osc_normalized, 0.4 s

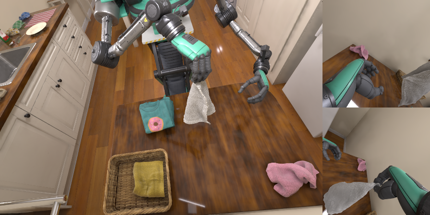R 494 82 1173, 29 -4 -96, 58 80 14, 0, tips 12 47 121, 20 54 125, 4 56 125, -13 49 122, -28 51 109. L 434 303 928, 38 -89 -24, -92 -39 0, 40, tips 15 -19 125, 21 -74 125, 4 -74 125, -13 -75 122, -28 -76 109. Base. Camera 853 16 1556, -56 -13 -82, 7 98 -20

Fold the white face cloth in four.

[-0.013, -0.010, 0.002, 0.001, 0.019, 0.374, 1.00, 0.000, 0.000, 0.000, 0.000, 0.000, 0.000, 0.000, 0.000, 0.000, 0.000, 0.000, 0.000, 0.000, 0.000, 0.000, 0.000, -0.078, -0.007, -0.108, -0.038, -0.047, 0.17, 0.000, 0.000, 0.000, 0.000, 0.000, 0.000, 0.000, 0.000, 0.000, 0.000, 0.000, 0.000, 0.000, 0.000, 0.000, 0.000, 0.000, 0.000]
